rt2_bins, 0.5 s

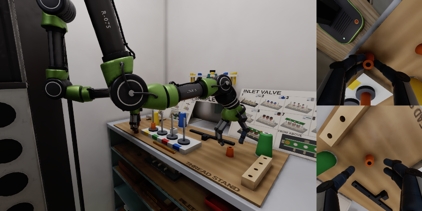R 546 -391 76, 0 0 -100, -79 61 0, 66, tips 0 -42 145, 12 41 147, -12 41 147. L 394 96 42, 1 0 -100, 79 61 0, 16, tips 0 17 145, 12 -17 147, -12 -16 146. Base. Camera -43 -630 327, 63 75 -18, 76 -64 -1

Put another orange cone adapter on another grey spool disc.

0 128 128 128 128 128 128 121 128 128 128 128 128 128 128 128 128 133 110 182 128 128 120 254 128 128 128 128 128 128 128 128 128 128 128 128
